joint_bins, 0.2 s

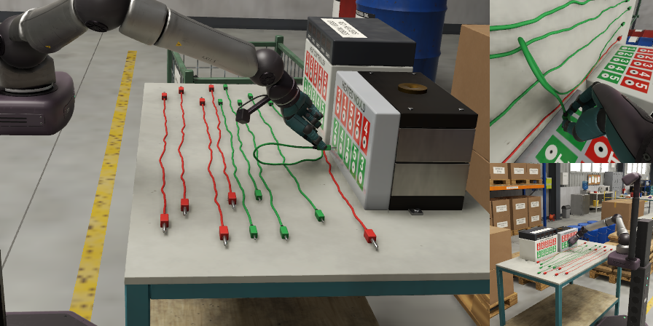R joints 54 69 61 78 -33 28 -118, 712 -135 58, 72 -25 -65, 2 94 -34, 1, tips 16 35 124, 17 57 126, 6 45 63, -10 43 56, -22 42 51. Torso joints 679. Base. Camera 357 -1601 574, 12 93 -36, 99 -11 5

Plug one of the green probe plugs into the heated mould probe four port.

128 129 130 125 128 134 124 0 128 128 128 128 128 128 128 128 128 128 128 128 128 128 128 128 128 128 128
